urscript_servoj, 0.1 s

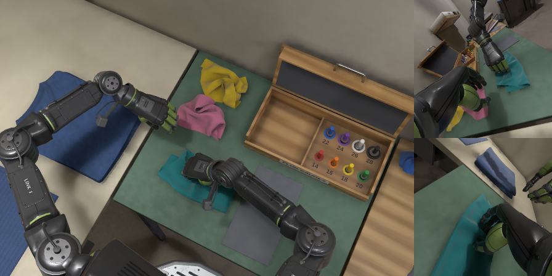R joints 71 13 -99 84 86 -40 -23, 422 106 855, 2 1 -100, 1 100 1, 37, tips 15 8 124, 20 71 125, 4 49 125, -13 47 122, -27 50 109. L joints 75 59 -86 80 133 -63 -80, 490 251 962, 1 -22 -98, -10 97 -22, 30, tips 15 -24 125, 21 -69 125, 4 -69 125, -12 -69 122, -28 -72 109. Torso joints 473. Base. Camera 84 -174 2371, 29 19 -94, 45 -89 -4
servoj([1.2457, 0.2228, -1.7207, 1.4592, 1.5024, -0.6918, -0.3993]) # right
rq_move(157) # right
set_thumb([0.015, 0.008, 0.124]) # right
set_index([0.020, 0.071, 0.125]) # right
set_middle([0.004, 0.049, 0.125]) # right
set_ring([-0.013, 0.047, 0.122]) # right
set_little([-0.027, 0.050, 0.109]) # right
servoj([1.3028, 1.0311, -1.4950, 1.4009, 2.3269, -1.1021, -1.3894]) # left
rq_move(176) # left
set_thumb([0.015, -0.024, 0.125]) # left
set_index([0.021, -0.069, 0.125]) # left
set_middle([0.004, -0.069, 0.125]) # left
set_ring([-0.012, -0.069, 0.122]) # left
set_little([-0.028, -0.072, 0.109]) # left
set_torso([0.473])
set_base([0.000, 0.000, 0.0000])

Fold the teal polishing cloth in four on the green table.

servoj([1.2407, 0.2232, -1.7224, 1.4548, 1.5037, -0.6909, -0.4047]) # right
rq_move(255) # right
set_thumb([0.018, 0.049, 0.115]) # right
set_index([0.020, 0.055, 0.121]) # right
set_middle([0.005, 0.041, 0.121]) # right
set_ring([-0.013, 0.056, 0.122]) # right
set_little([-0.028, 0.058, 0.109]) # right
servoj([1.3026, 1.0311, -1.4947, 1.3997, 2.3276, -1.1029, -1.3904]) # left
rq_move(175) # left
set_middle([0.003, -0.069, 0.125]) # left
set_ring([-0.013, -0.069, 0.121]) # left
set_little([-0.027, -0.072, 0.109]) # left
